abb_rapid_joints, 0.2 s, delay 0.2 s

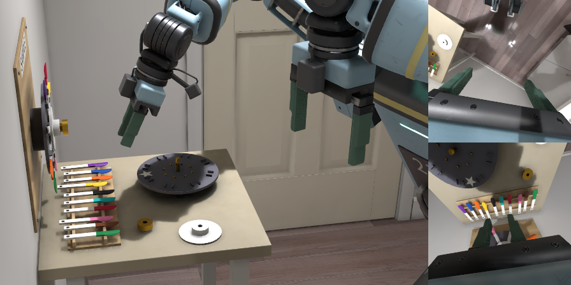R joints 8 126 23 107 98 -59 55, 554 -423 151, 39 -13 -91, 31 95 0, 34. L joints 159 16 -87 80 -58 107 -111, 475 53 322, 0 0 -100, 0 100 0, 110. Torso joints 301. Base. Camera 1056 701 735, -47 -76 -44, -85 53 0
T_ROB_R: MoveAbsJ [7.8,125.6,23.5,107.0,98.5,-59.3,54.6], vmax, fine, tool0;
T_ROB_R: g_MoveTo 33.8;
T_ROB_L: MoveAbsJ [158.9,15.9,-87.4,79.6,-57.9,106.9,-110.6], vmax, fine, tool0;
T_ROB_L: g_MoveTo 110.0;
Set_torso [301.5];
Set_base [0.0,0.0,0.0];

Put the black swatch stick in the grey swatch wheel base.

T_ROB_R: MoveAbsJ [3.8,126.3,22.5,104.8,93.2,-54.2,58.8], vmax, fine, tool0;
Set_base [0.1,-0.1,0.0];
